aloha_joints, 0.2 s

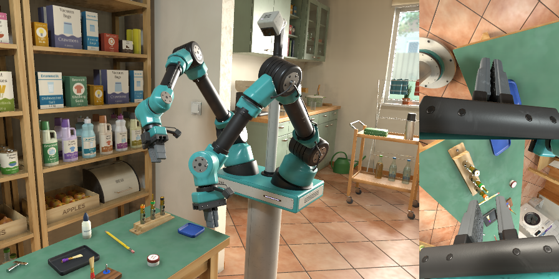R joints -15 31 101 16 34 3, 624 -84 216, 21 53 -82, 0 84 54, 22. L joints -12 46 112 -62 44 -46, 630 180 54, 9 30 -95, 93 -36 -2, 3. Camera 1364 788 518, -74 -64 -20, -65 76 3
[-0.205, 0.798, 1.959, -1.084, 0.772, -0.803, 0.04, -0.259, 0.550, 1.762, 0.285, 0.585, 0.061, 0.23]

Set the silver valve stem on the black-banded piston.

[-0.242, 0.760, 1.890, -0.827, 0.725, -0.984, 0.00, -0.260, 0.550, 1.762, 0.285, 0.585, 0.061, 0.23]
